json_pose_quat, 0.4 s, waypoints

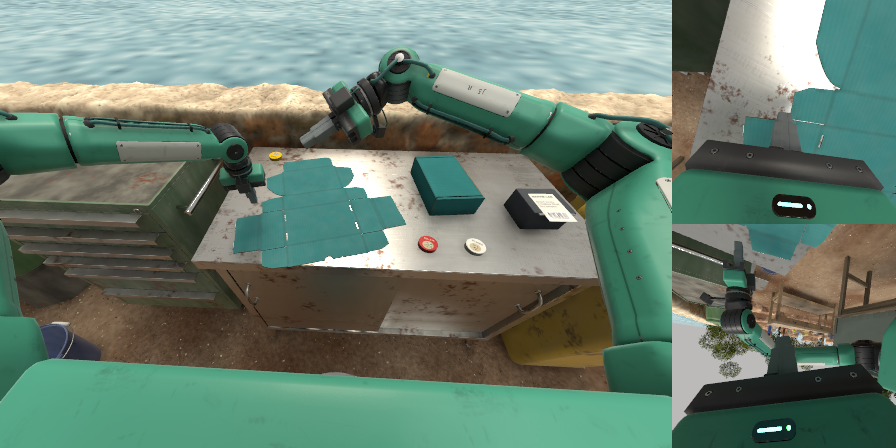R 560 85 1202, -31 83 -47, -83 -48 -29, 0. L 644 291 955, 14 3 -99, 26 -97 1, 0. Base. Head 3 49. Camera 134 5 1437, 65 3 -76, 5 -100 0
{"right": {"position": [0.560, 0.085, 1.202], "rotation": [0.360, -0.777, 0.362, 0.369], "gripper": 0.000}, "left": {"position": [0.644, 0.291, 0.955], "rotation": [0.006, -0.989, -0.131, -0.073], "gripper": 0.000}, "base": [0.000, 0.000, 0.000], "head": [0.051, 0.851]}

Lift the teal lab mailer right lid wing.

{"right": {"position": [0.646, 0.062, 1.239], "rotation": [0.410, -0.382, 0.579, 0.592]}, "left": {"position": [0.644, 0.292, 0.955], "rotation": [0.007, -0.990, -0.127, -0.067]}, "base": [0.000, 0.000, 0.001], "head": [0.055, 0.849]}
